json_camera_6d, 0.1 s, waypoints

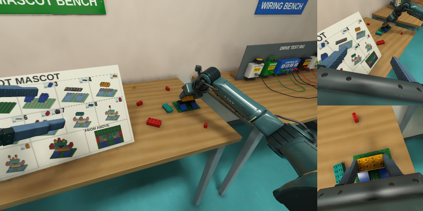R 152 -52 692, -19 26 95, 96 -16 24, 62. L -245 3 278, 46 -10 88, 76 57 -33, 110. Base. Camera 415, 0 -82 -57
{"right": {"position": [0.152, -0.052, 0.692], "rotation": [-0.214, -0.951, 0.223, 0.958, -0.159, 0.239], "gripper": 0.062}, "left": {"position": [-0.245, 0.003, 0.278], "rotation": [0.470, -0.818, -0.331, 0.755, 0.567, -0.328], "gripper": 0.110}, "base": [0.000, 0.000, 0.000]}

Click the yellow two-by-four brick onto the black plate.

{"right": {"position": [0.152, -0.051, 0.693], "rotation": [-0.214, -0.951, 0.222, 0.958, -0.160, 0.239], "gripper": 0.052}, "left": {"position": [-0.245, 0.003, 0.278], "rotation": [0.470, -0.818, -0.331, 0.755, 0.567, -0.328], "gripper": 0.110}, "base": [0.000, 0.000, 0.000]}
